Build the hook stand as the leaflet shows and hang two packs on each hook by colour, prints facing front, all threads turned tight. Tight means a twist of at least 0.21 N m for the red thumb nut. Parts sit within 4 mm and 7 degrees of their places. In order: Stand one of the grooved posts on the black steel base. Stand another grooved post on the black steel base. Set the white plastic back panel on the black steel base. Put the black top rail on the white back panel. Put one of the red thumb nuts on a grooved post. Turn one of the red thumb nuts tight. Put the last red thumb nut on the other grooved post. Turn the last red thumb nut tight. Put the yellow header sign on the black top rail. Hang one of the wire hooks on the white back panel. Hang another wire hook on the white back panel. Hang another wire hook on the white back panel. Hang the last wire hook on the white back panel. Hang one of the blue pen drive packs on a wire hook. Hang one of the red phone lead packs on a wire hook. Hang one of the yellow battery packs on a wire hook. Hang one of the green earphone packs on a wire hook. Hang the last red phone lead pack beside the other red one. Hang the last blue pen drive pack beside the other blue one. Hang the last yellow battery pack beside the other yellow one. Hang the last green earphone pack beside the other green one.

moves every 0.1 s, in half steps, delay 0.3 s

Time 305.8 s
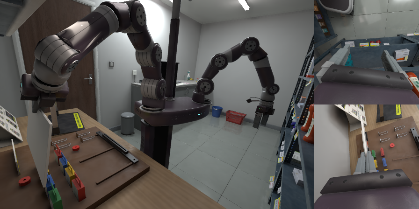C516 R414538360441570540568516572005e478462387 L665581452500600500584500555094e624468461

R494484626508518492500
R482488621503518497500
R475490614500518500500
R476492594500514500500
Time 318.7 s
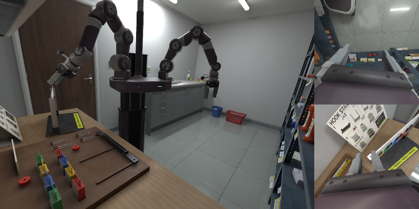C516 R367534435430570487490509599030e428435469 L608556518500600500583500556094e567443527

R595552442514438478500
R598556445516438478500
R601558448518436480500
R599558455519438483500
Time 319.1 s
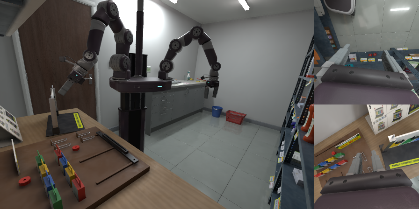C516 R387544421451580465447505585030e430436468 L607556518500600500583500556094e567443527

R597558460520438487500
R593556465523438491500
R589552468523438495500
R589548470522438499500e521532438 Le498500500
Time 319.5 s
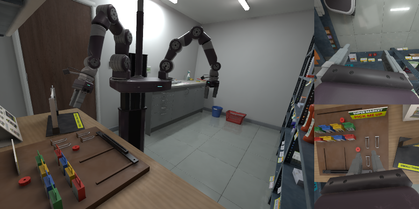C516 R408558411479590462415502553030e431442461 L608556518500600500583500556094e567443527

R590546471521438501500e525524419 Le496500501
R588546472519438504500
R585544477517436504500
R584540481517436502500
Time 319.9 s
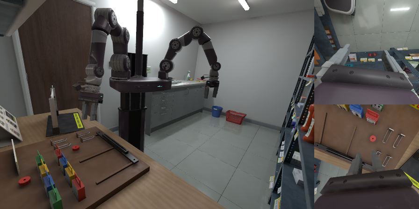C516 R427570405495596473401497510030e433450449 L608556518500600500583500556094e567443527

R584536483517438502500
R583530487517438504500
R575524489515442505500
R560516493513454503500
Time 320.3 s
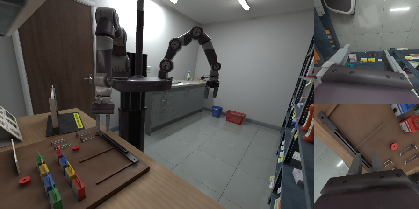C516 R448581400501599488410496457030e446457424 L608556518500600500583500556094e567443527

R541510501511468502500
R521504503504482501500
hold
hold
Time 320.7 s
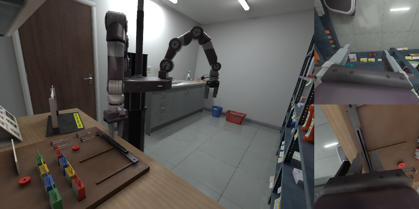C516 R461585399500600500430499428030e456462420 L608556518500600500583500556094e566443527

hold
hold
R498516500
R497532503500500502500
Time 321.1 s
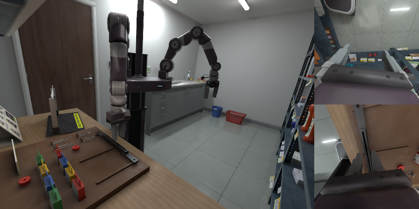C516 R461585399499600500432499426030e457463420 L608556518500600500583500556094e566443527

R497538503
R498534502
R498530500
R498526502
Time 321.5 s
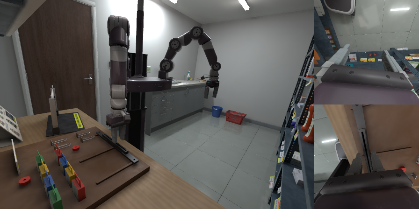C516 R461591399498600500432499426030e457468418 L608556518500600500583500556094e567443527

R498514500
hold
hold
R498498502500500502470
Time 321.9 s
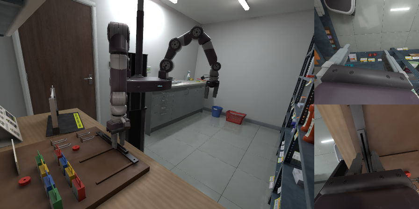C516 R461597399498600500432499426030e458473416 L608556518500600500583500556094e567443527

hold
hold
hold
hold
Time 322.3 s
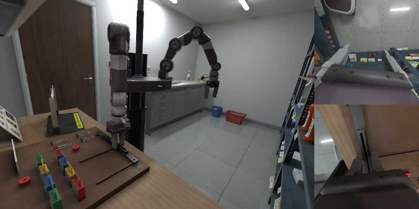C516 R461597399498600500432498426015e458473416 L608556518500600500583500556094e567443527

hold
R500476500
R500454500
R499446504
R499442504
R500442502
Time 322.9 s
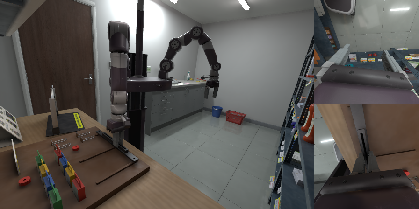C516 R461593399498600500432498426015e458471417 L608556518500600500583500556094e567443527

R498444502502500500500
R487446507507500494500
R473448516512502489500
R446446533522506479500
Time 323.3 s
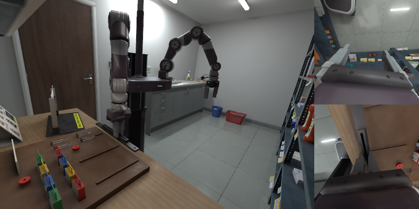C516 R461580399498600500432499426015e457458423 L608556518500600500583500556094e567443527

R425442548533508472500
R412440555533508472500
R406442558528506477500
R405448558521506483500
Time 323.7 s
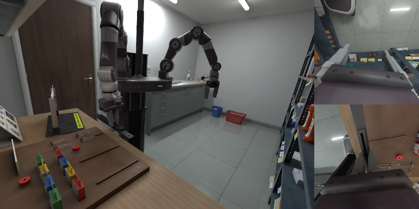C516 R451568406513598515431520430015e443450427 L608556518500600500583500556094e567443527

R401450559518506490500
R400456557512506497500
R396460558506506501500
R395464561501504504500
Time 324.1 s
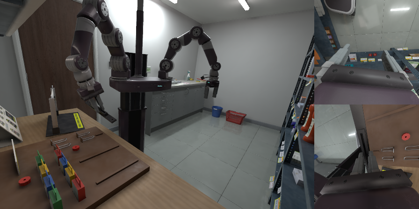C516 R433557416527592528432539438015e428446432 L607556518500600500583500556094e567443527

R394468559498504509500
R392470557495504513500
R390474558491504516500
R390476560487506517500
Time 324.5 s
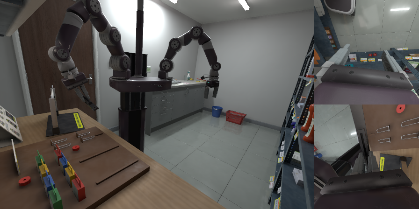C516 R408548430527592528429539441015e414439446 L607556518500600500583500556094e567443527

R390478560486506518500
R390482558486504520500
R388484558484504520500
R388484558484504520500
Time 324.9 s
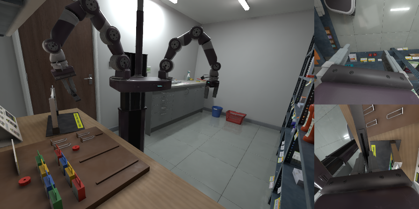C516 R387543440519596519423527442015e409436456 L607556518500600500583500556094e567443527

R387484561486504520500
R392488559489504515500
R401492553492502510500
R431510538497502507500
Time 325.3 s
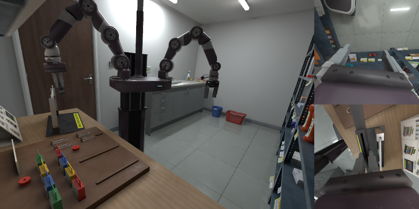C516 R362540452507600505419508442015e403434468 L607556518500600500583500556094e567443527

R464526521
R485520507501500504500
R497506503
hold
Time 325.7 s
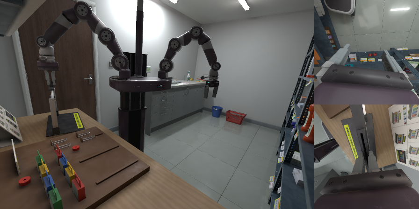C516 R344541462501600500418501443015e394439474 L607555518500600500583500556094e567443527

hold
hold
R500500500
hold
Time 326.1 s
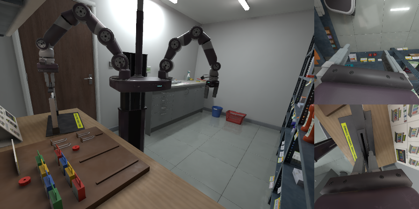C516 R343542462500600500418500443015e393440475 L607556518500600500583500556094e567443527

R502500500
hold
hold
hold
hold
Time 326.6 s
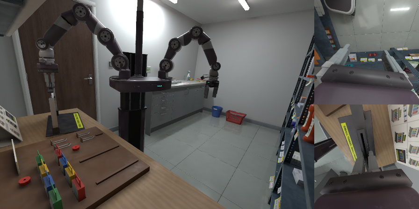C516 R343543462500600500418500443015e393440474 L607555518500600500583500556094e567443527

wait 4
R500500500
R500504500502500502500
R502508500503500503500
R502508502503502503500
R500508502
R500508502
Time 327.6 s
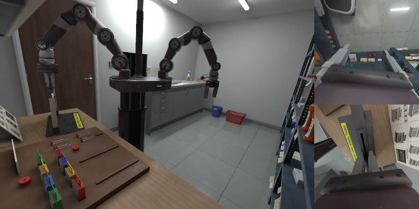C516 R343544462500600501418500443015e393440474 L607555518500600500583500556094e567443527

R500508500
R500508500
R502508500
R502508502
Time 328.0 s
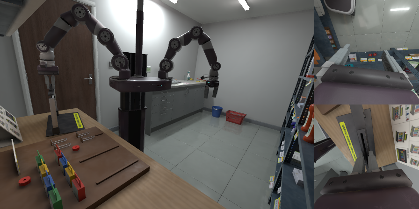C516 R343546462499600502417500443015e392441474 L607556518500600500583500556094e567443527

R502508502
R502508502
R500508500
R500508500
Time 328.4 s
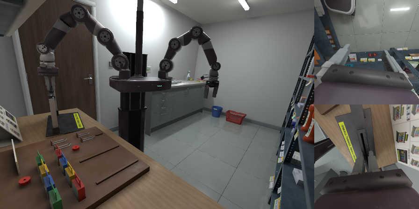C516 R343548462498600502417500444015e391442473 L607555518500600500583500556094e567443527

R502506500
hold
R500498500
R500498500
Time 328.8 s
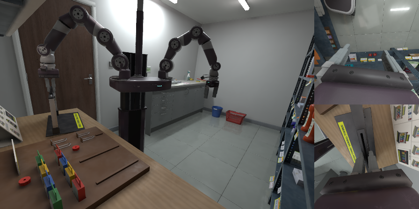C516 R343550462498600501417499444015e390443473 L607555518500600500583500556094e567443527

hold
hold
hold
hold
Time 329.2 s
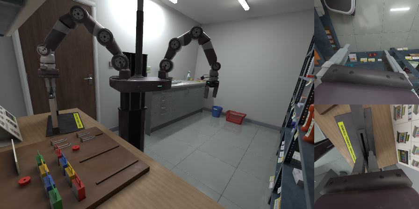C516 R343550462498600501417500444015e390443473 L607556518500600500583500556094e567443527

R502498502500500500515
hold
hold
hold
hold
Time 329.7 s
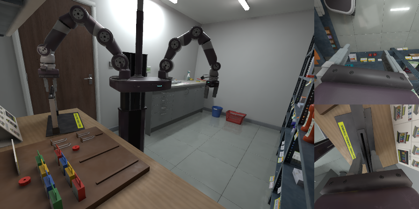C516 R343550462499600501417500444030e390443473 L607555518500600500583500556094e567443527

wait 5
R502468500
R507440494500494500500
R523442474500468500500
R538456450500440500512
R552476429500420500500
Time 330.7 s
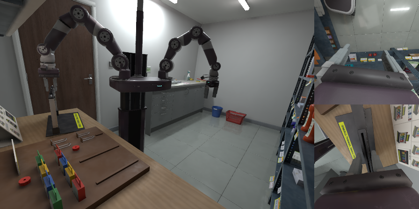C516 R344545462498600501418500443030e393440474 L607555518500600500583500556094e567443527

R563494416502406498500
R570508412502400498500
R576516411498400500500
R579524413498402500500
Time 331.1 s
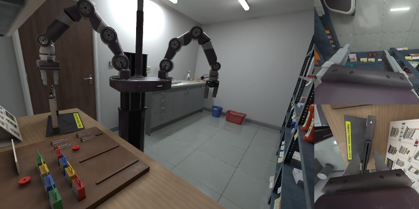C516 R351538453497600501447499415042e400436470 L607556518500600500583500556094e567443527

R580530416498404500500
R580540420500404500500
R579548423500408500500
R577556425500410500500
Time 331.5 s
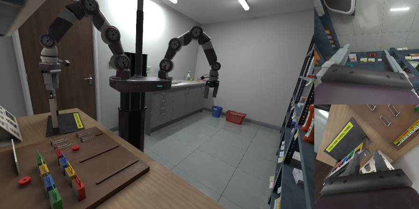C516 R370542431496600500528501404042e409435459 L607556518500600500583500556094e567443527

R574560430498412502500
R573568434500412500500
R572574439502414500500
R569582443500416500500
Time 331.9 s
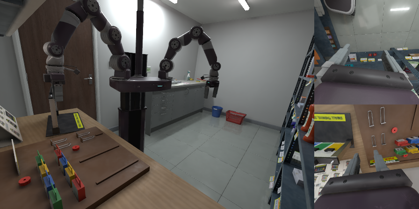C516 R386553415496600498583502444042e413441446 L607556518500600500583500556094e567443527

R567586450500418498500
R560590456502420498500
R553590463502426498500
R542574476501442496500
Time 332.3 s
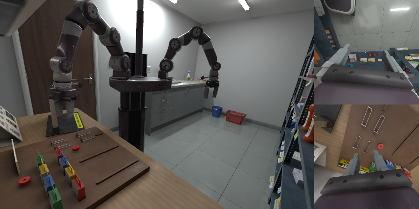C516 R400568403496600498600503497042e416450434 L607556518500600500583500556094e567443527

R529552485501460496500
R515526493500480498500
R504508499
R500500502498498500500
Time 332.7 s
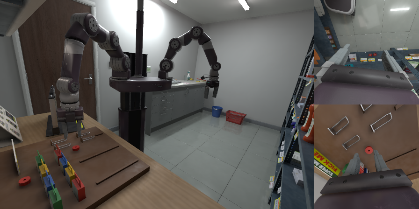C516 R412588394500600501586500552042e421468420 L607556517500600500583500556094e567443527

hold
hold
hold
hold
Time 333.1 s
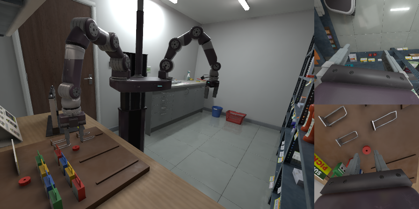C516 R413590394500600500582500557042e421469419 L607556518500600500583500556094e567443527

R499498504
R497498505
R497498503
hold
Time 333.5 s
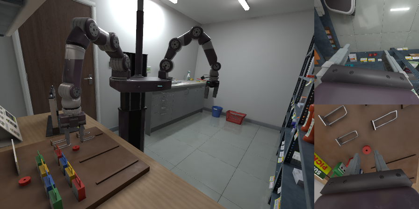C516 R414590394500600500582500557042e421469419 L607556518500600500583500556094e567443527

hold
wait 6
R500514502
R501532504500500498500
R499536504
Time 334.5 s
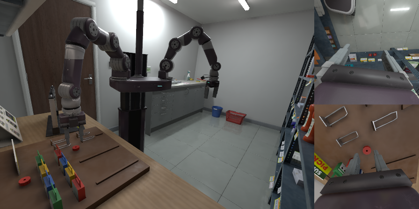C516 R413590394500600500582500557042e421469419 L607556518500600500583500556094e567443527

R499532504
R498530502
R500526502
R501514504
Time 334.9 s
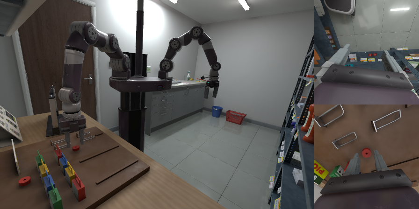C516 R413597394501600500582499557042e420476417 L607556518500600500583500556094e567443527

hold
hold
R498498502500500500460
R498498502500500500460
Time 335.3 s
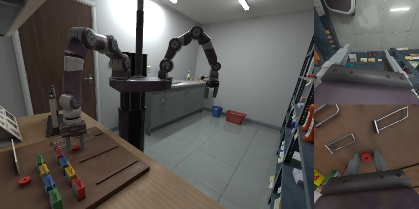C516 R413601394501600500582500557042e419479416 L607556518500600500583500556094e567443527

R500498500500500500460
hold
hold
hold
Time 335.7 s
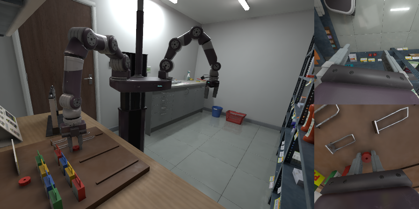C516 R413601394501600500582500557028e419479416 L607556518500600500583500556094e567443527

R499476504
R498454502
R498446502
R499444504502498498500
R494438510510484490500
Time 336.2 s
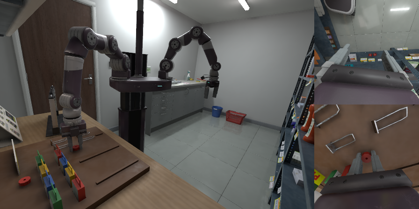C516 R413598394500600500582500557028e420475417 L607556518500600500583500556094e567443527

R487428517516468482500
R472414529517456476500
R454406543515450476500
R440410552508450482500
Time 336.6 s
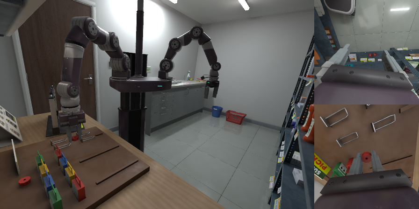C516 R412585395505600504577493564028e418465422 L608556518500600500583500556094e567443527

R431418557501454487500
R423428560495458495500
R420436563490462502500
R418442566489464505500
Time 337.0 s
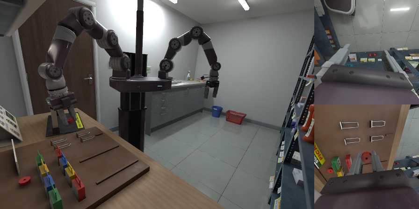C516 R402566405516598515547479586028e411453433 L607556518500600500583500556094e567443527

R417444566487466507500
R415446566486466509500
R415450568486466511500
R419452569488468511500
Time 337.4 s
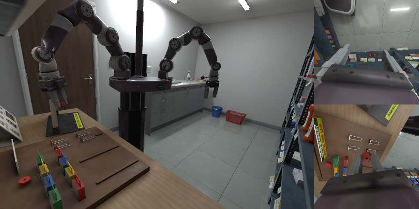C516 R384552418512599511521487597028e406443448 L607556518500600500583500556094e567443527

R427458568492470510500
R447486549495478507500
R471512527497486505500
R488514511
